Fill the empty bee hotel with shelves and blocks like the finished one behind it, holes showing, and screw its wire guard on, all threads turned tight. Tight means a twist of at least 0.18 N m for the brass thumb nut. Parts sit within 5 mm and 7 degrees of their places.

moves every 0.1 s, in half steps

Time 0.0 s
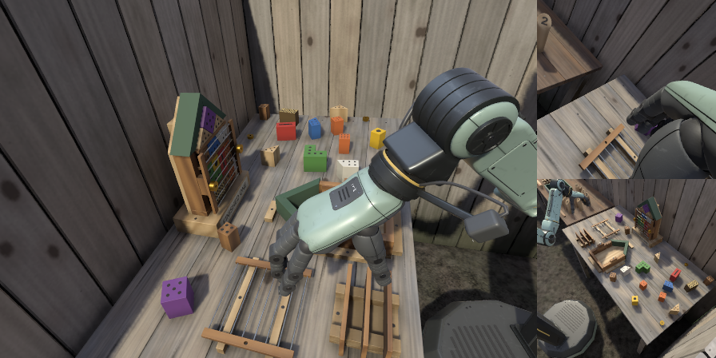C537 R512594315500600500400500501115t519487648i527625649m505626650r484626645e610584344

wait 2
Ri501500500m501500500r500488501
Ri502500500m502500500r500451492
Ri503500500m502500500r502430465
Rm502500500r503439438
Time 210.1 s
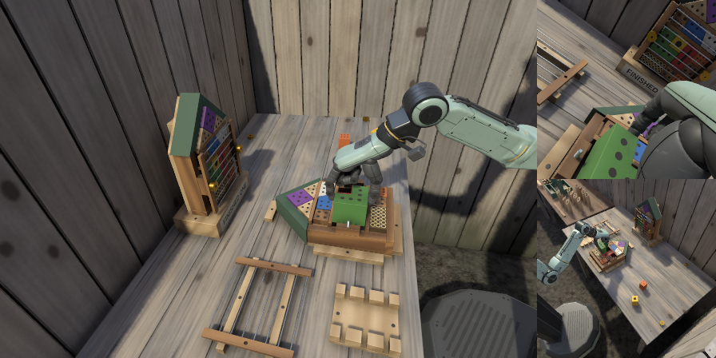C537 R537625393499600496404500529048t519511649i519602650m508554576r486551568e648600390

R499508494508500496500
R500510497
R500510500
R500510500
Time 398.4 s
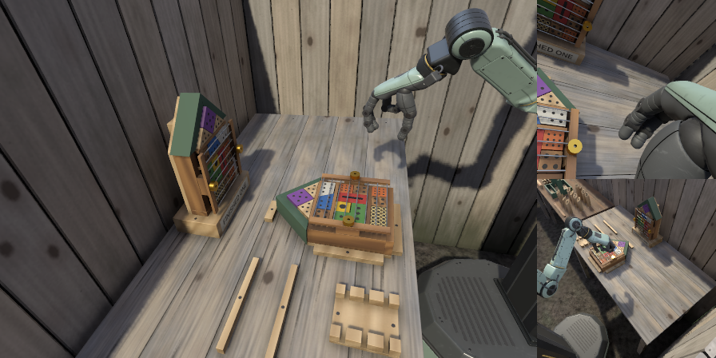C537 R565598425500600500432500573059t519517648i530595649m508596649r486548579e663584417

R482514477500490500500t500509500i500492500m500492500
R470522460500486500500t500505500i500490500m500490500
R461530446500480500500t500503500i500496500m500496500
R450540433500474500500t500503500i500497500m500496500
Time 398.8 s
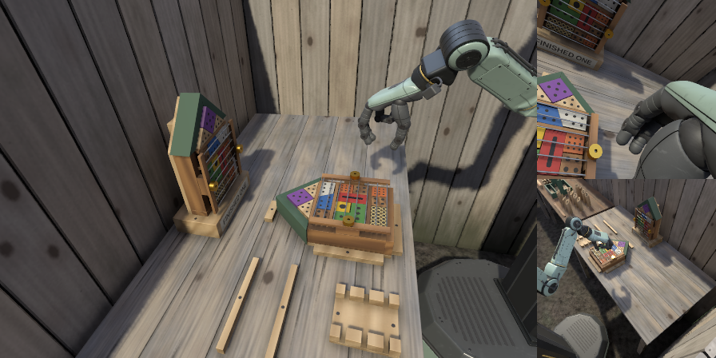C537 R559603417500600500424500565043t519524648i530585649m508586649r486548579e661584415

R443546423500470500500i500498500
R438546416499468502500t500503500m500497500
R438548416499468502500i500500501m500499500
R439548417499468502500t501508499i500497500m500497499r500500498
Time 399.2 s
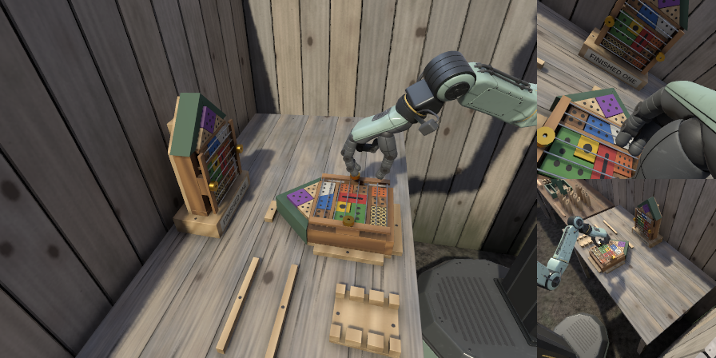C537 R547613399501600501411500546038t519527648i530584650m508584649r486548579e654582412

R443548420499470502500t500501500i500499500m500500501r500500501
R450546433499474502500t500505499i500497499m500497499r500500499
R461540446499480502500t499497501i500501500m500501501r500500501
R475534466498488503500
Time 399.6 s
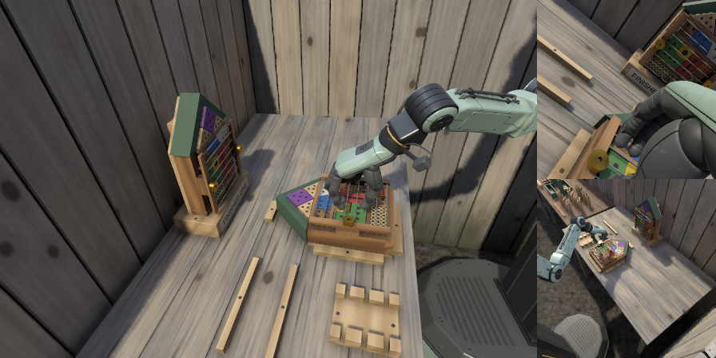C537 R537622386501600501404501529032t520531648i530582649m508582649r486548579e646580408

R488526483498492503500r500500501
R496514495
R500504500
hold
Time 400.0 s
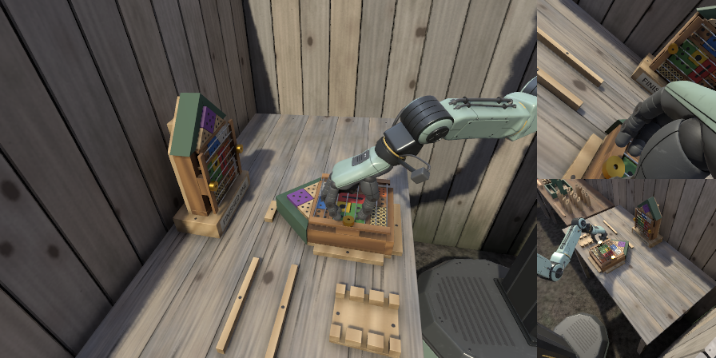C537 R534627382500600500403500524036t519528649i530583650m508583650r486548580e645580408

hold
R499504502
R499510502498500499500
R499516502
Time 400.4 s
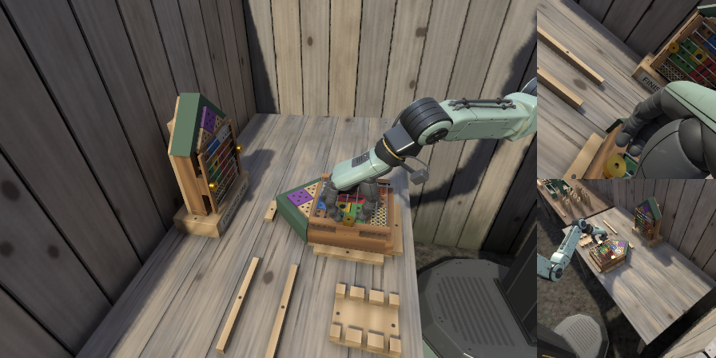C537 R534628382500600500403500524036t519528649i530583650m508583650r486548580e645580408

R499518502
R500516500
R500514500
R500508500
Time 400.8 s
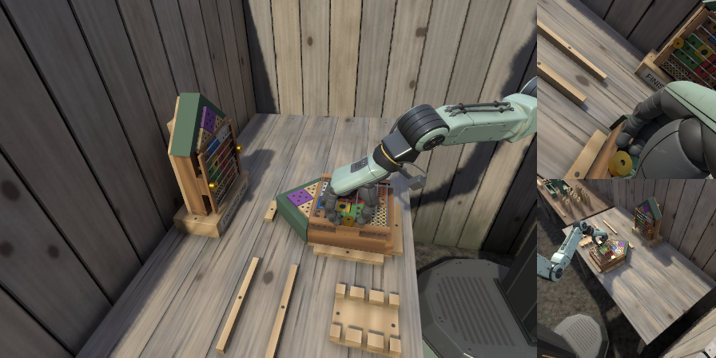C537 R534632382500600500403500524036t519528649i530583650m508583650r486548580e645580408

hold
hold
Rt500505500i500497500m500496500
Rt500509500i500494500m500493500
Rt500512500i500491500m500490500
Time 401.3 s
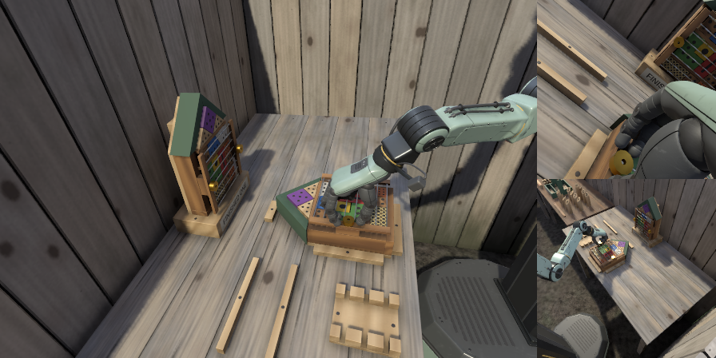C537 R534632382500600500403500524030t519532649i530581650m508580650r486548580e645580408

Rt500506499i500496500m500494499
Rt500501499i500496500m500495499
Rt501505498i500499499m500498499
Rt501511498i500496499m500496499r500500498
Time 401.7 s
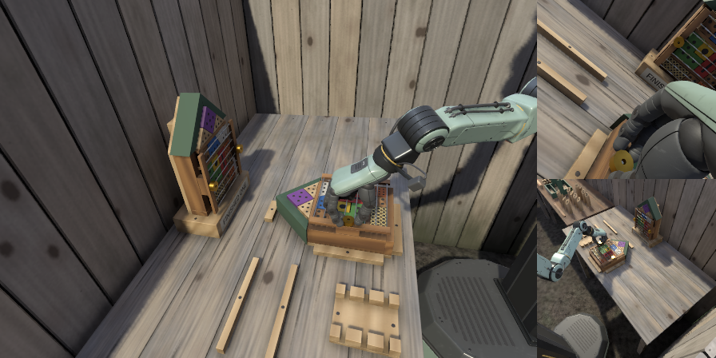C537 R534632382500600500403500524021t519535649i531576650m508574650r486548580e645580408

Rt502517496i499494498m500495498r500500496
Rt502518495m500494497
Ri499493498r500500496
Rm499493497r500500497
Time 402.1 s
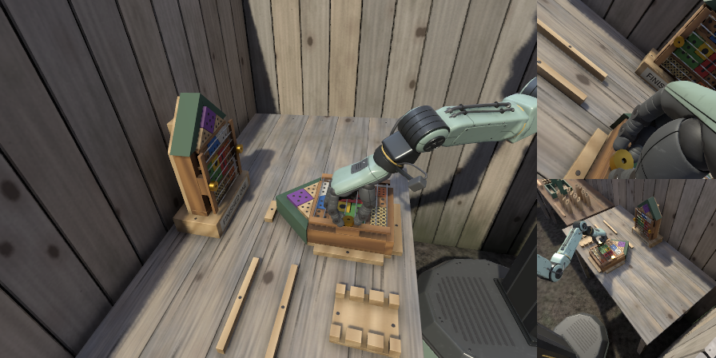C537 R534632382500600500403500524018t520538649i531575650m508574649r486548575e645580408

Rr500500497
Rr500501497
R497500500500516500500t501519495i498492498r500501497
R497500500502540501500t502519494m500493497r500501497
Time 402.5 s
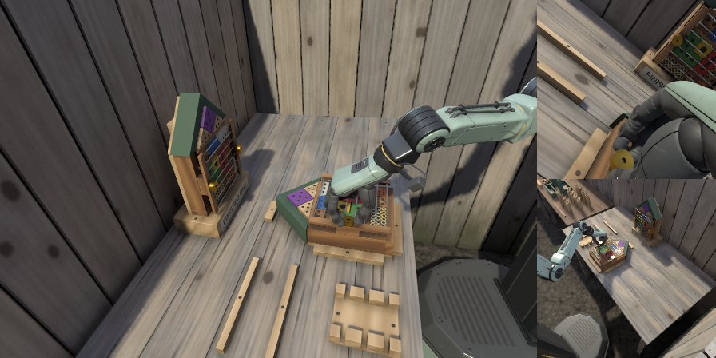C537 R534632382500600499404501529017t519538649i531575650m507573649r486549571e645580407

R497500500502554501500i498491497r500501497
R497500500502554501500t505520494
R499500502500550500500m500492497r500501498
R499500502500548500500t509520494i499493498r500502498
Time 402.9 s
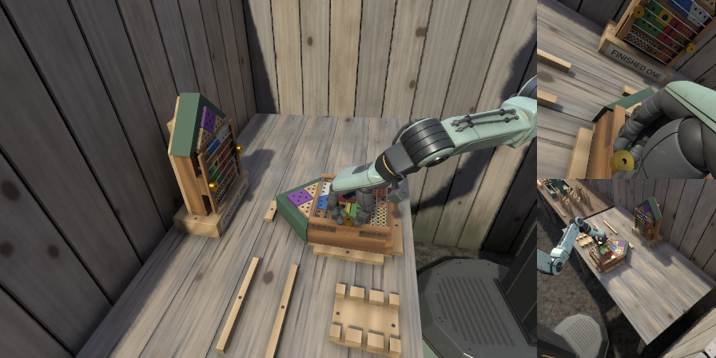C537 R534632382500600500422500563017t514538648i531574649m508574649r486550568e639577402

R497500500501548498500
R497500500501550498500
R496498499502550501500t512519495i498492498m500494498
R496498499502548501500
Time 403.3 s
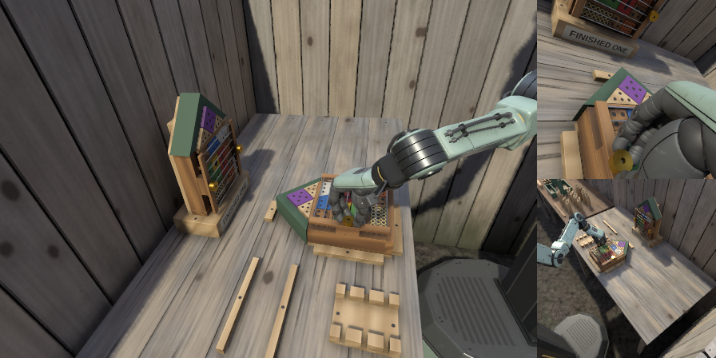C537 R534632382499600500449500586014t511539648i531574649m508571649r486552567e631572396

R496498499500548500500t516519495
R497498500498550499500
R494498498500550500500t517518495i498490497m499497499
R491498498500548500500
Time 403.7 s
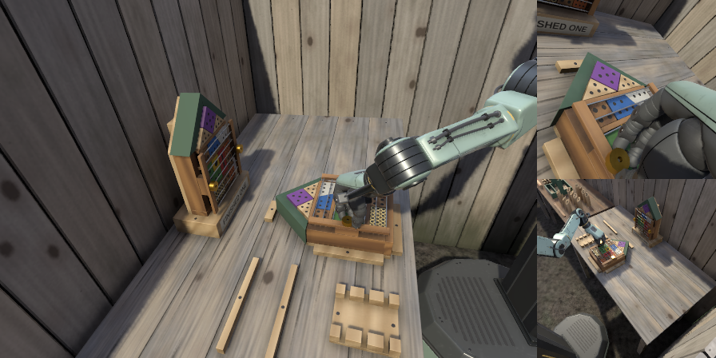C537 R535632382499600500483500599012t512540648i531575650m508568648r486552567e621565391

R491498498500548500500t516516496i498491497m500501501
R493498502501550498500t514515496i498492497m500501500
R495498504500538500500t513514496
R496498505500520500500
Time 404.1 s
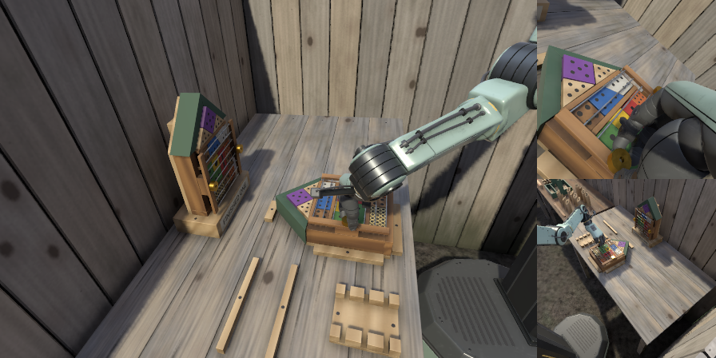C537 R534632382500600501515500599014t514540648i531575650m507570648r486552567e610555387

Rt514515496i497490497
Rt516518495i497489497m500497499
Rt516519494i497489496
R499500502500500500500
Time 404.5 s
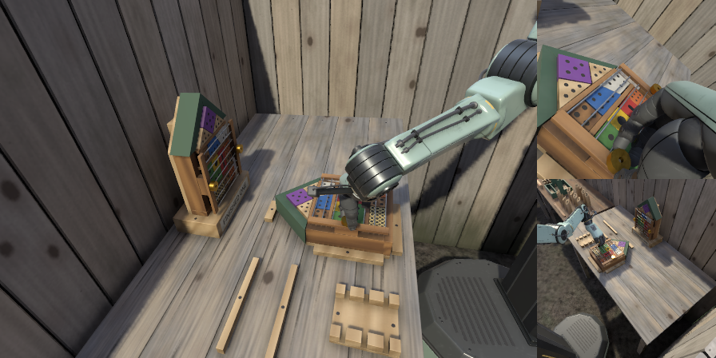C537 R534632382500600501517499599014t514539648i531576650m507569648r486552567e609554387

Ri498488496
R499500502m500499500
hold
Rt509511498i498492498
Rt501502500i499499500m500500499
Rt500499500i499500500m500501500
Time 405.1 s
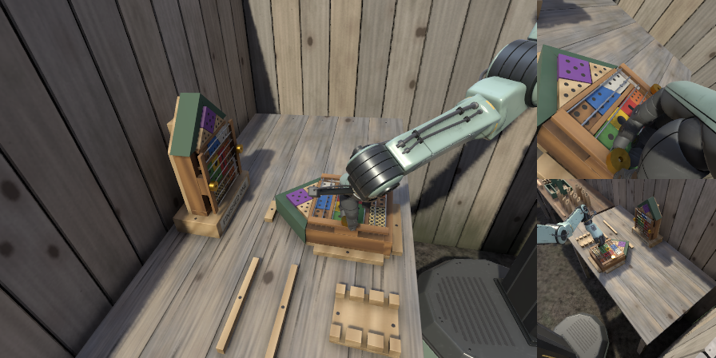C537 R534632382500600501517499599015t513539648i531577650m507569648r486552567e609555387

Ri500501500
Rt501499500m500502501
Ri500502500m500502500
Rt502497500i500504500m500505500
Rt505491500i500508500m500510501r500498505
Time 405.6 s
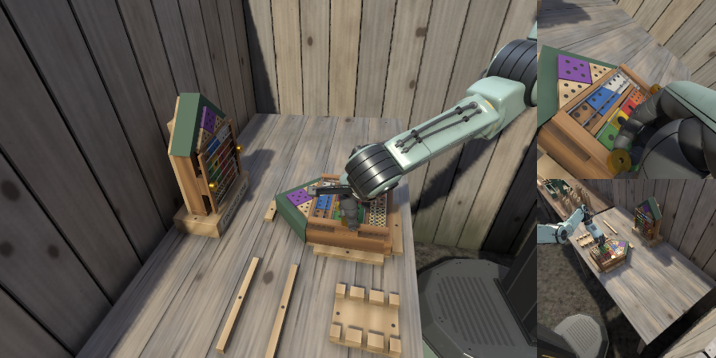C537 R534632382500600501517499599020t513536648i531579650m507572648r486552567e609554387

Rt507490500i500506500m500510501r500496508
Rt506493500i500503500m501508501r500497509
Rt502498501i500499500r500499507
Rt500501501r500500505
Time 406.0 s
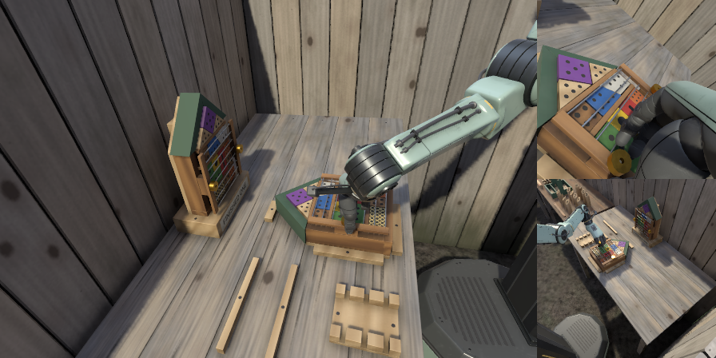C537 R534632382500600501517499599037t520527648i531584650m508582649r486549576e609554387

Rt500502500
hold
Rr500500501
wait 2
R499482502500502500500t500497500i500503500m500504500
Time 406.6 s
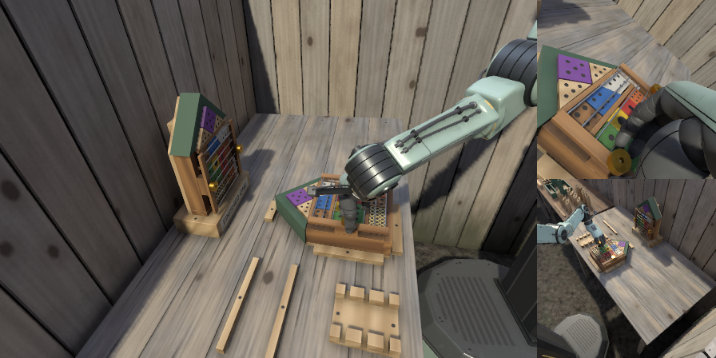C537 R534632382500600501517499599035t520529648i531583650m508583649r486549580e609554387

R499464502500498500500t500493500i500506500m500507500
R502462501500484500500t500490500i500509500m500510500
R508468503500470500500t500490500i500510500m500510500
R512472504500458500500
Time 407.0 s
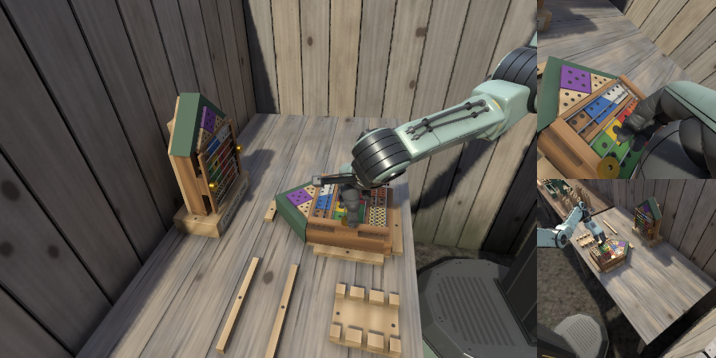C537 R534625382500600500506500600053t519520648i531592650m508593649r486549580e614560389

R512474504500450500500
R515474504500444500500
R515474504500442500500
R515474504500444500500
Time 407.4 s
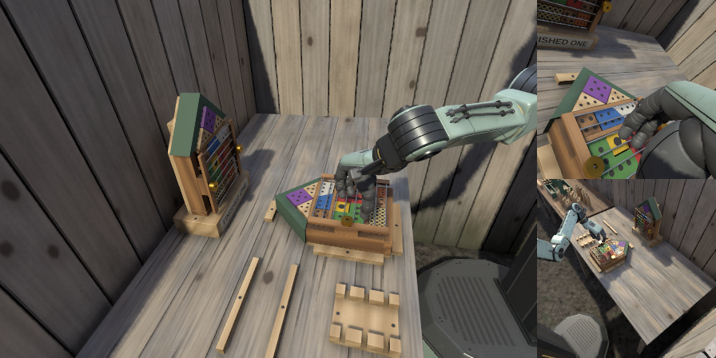C537 R537619383500600500466500594060t519517648i531596650m508596649r486549580e628571395

R518474503500444500500
R519472504499444502500
R521470506499444502500
R522466507500444500500
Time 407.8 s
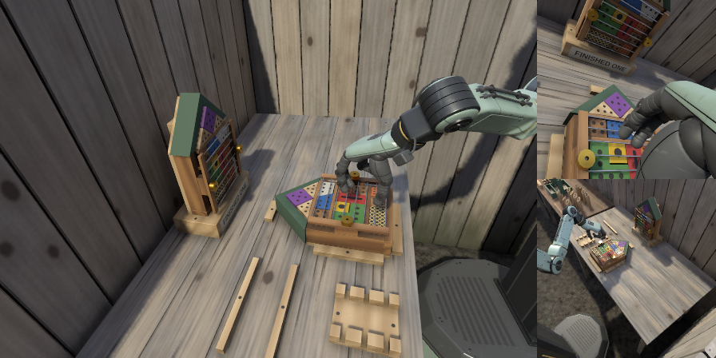C537 R541613384500600499434500575060t519517648i531596650m508596649r486549580e641578402

R525462506500444500500
R531456506500450500500
R532452507500460500500
R528458506500474500500
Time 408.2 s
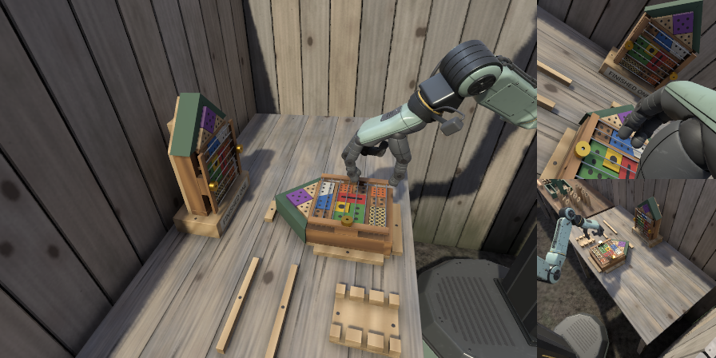C537 R548603385500600499408500540060t519517648i531596650m508596649r486549580e650581408

R521468506500488500500
R513484502500496500500
R504496501
hold
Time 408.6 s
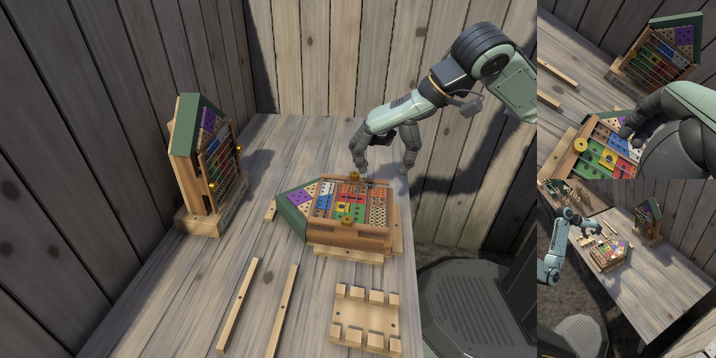C537 R551598386499600499406500535060t519517648i531596650m508596649r486549580e652582409

hold
hold
hold
hold
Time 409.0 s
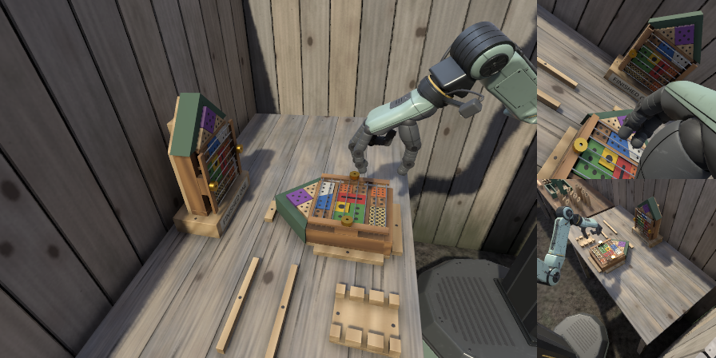C537 R551598386500600499406500535060t519517648i531596650m508596649r486549580e651582409

hold
hold
hold
hold
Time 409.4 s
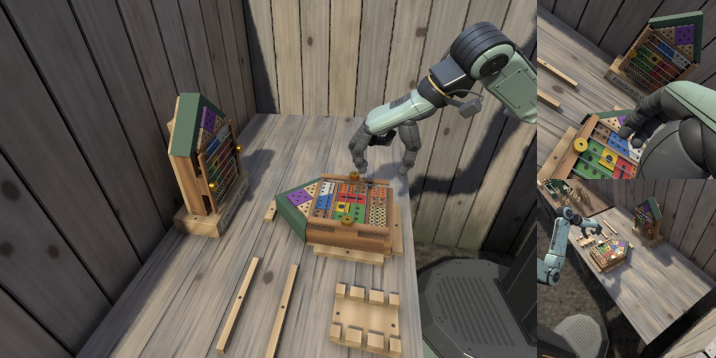C537 R551598386500600499406500535060t519517648i531596650m508596649r486549580e651582409

done
